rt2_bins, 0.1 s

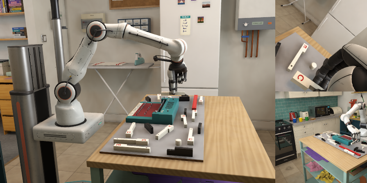R 596 255 86, 0 0 -100, -11 99 0, 8, tips 22 52 176, 34 82 178, 9 81 178, -14 57 86, -30 57 77. Base. Camera 766 -1240 434, -24 94 -22, 97 24 -3

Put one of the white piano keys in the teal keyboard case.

0 116 115 135 129 129 124 255 128 128 128 128 128 128 128 128 128 128 128 128 128 128 128 128 128 128
